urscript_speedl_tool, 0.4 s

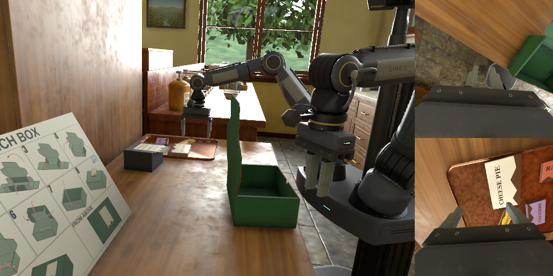R -33 335 1302, 0 100 0, -98 0 18, 102. L 231 242 569, 1 100 0, -36 0 93, 26. Base. Camera 419, 1 26 97, 100 -5 0

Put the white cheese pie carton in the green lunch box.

speedl(in_tool([0.000, 0.000, 0.000, 0.00, 0.00, 0.00]), a=5) # right
rq_move(19) # right
speedl(in_tool([0.000, 0.000, 0.000, 0.00, 0.00, 0.00]), a=5) # left
rq_move(195) # left
set_base([0.011, -0.042, 0.091])
